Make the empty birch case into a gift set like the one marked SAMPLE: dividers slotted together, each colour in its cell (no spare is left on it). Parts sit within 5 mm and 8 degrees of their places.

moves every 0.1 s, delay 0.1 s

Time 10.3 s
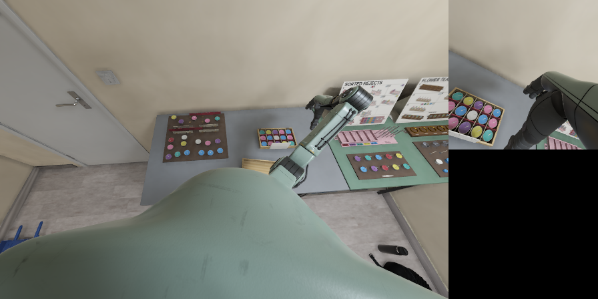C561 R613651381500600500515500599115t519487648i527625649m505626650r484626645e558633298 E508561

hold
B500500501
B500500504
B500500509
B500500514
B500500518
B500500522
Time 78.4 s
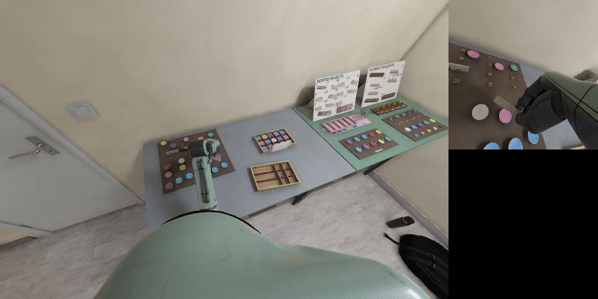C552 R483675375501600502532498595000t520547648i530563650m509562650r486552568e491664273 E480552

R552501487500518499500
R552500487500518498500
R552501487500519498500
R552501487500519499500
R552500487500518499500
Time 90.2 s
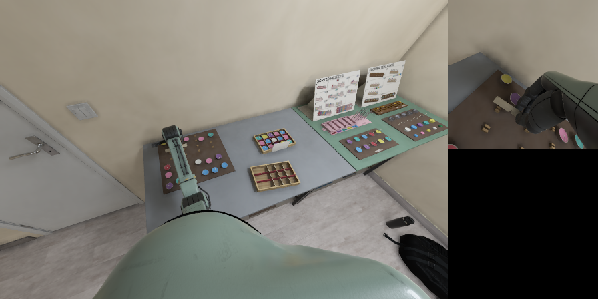C552 R425682400500600501465499594000t519547648i530563650m508563649r487551568e473650297 E480552

R532489488500513500500
R541492485500516499500
R547495483500518499500
R549498482500518499500
R549500482500518499500
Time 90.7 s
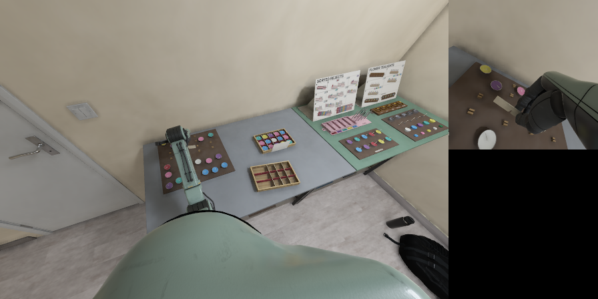C552 R446675392500600502494498600000t519547648i530563650m508563650r487551567e481657288 E480552

R549500483500519499500
R549501482500519499500
R549501482500518499500
R549501482499518499500
R549501482499518499500
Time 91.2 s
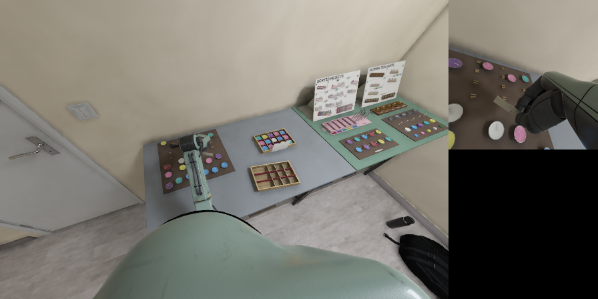C552 R471675383501600503525497597000t519547648i530563650m508563650r487551567e487662279 E480552

R550501482500519498500
R550500483500519498500
R549500483500518499500
R549501483500518499500
R550501482500519499500
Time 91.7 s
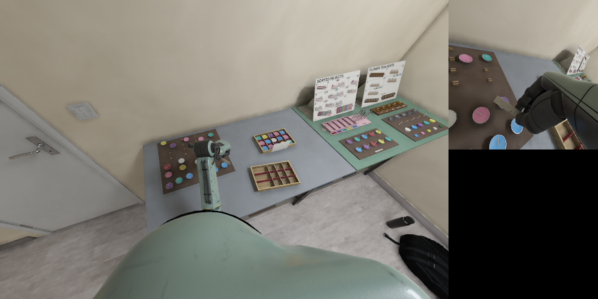C552 R498675373502600503557496582000t519547648i530563650m508563650r487551567e493664272 E480552

R550500482500519499500
R549501482499519498500
R549501483500518498500
R550501483500518499500
R550502482500519499500
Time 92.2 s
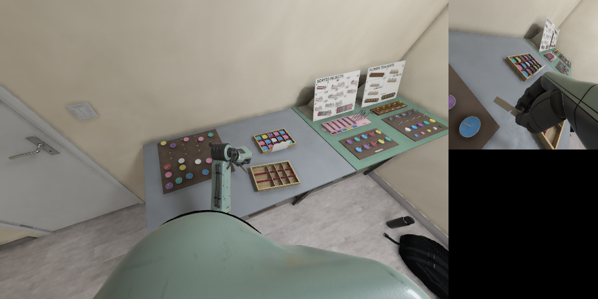C552 R525675363504600503582496557000t519547648i530563650m508563650r487551567e498665268 E480552

R549503483500519498500
R546506484500517498500
R539509486500515499500
R530511489500512499500
R519511494500509499500
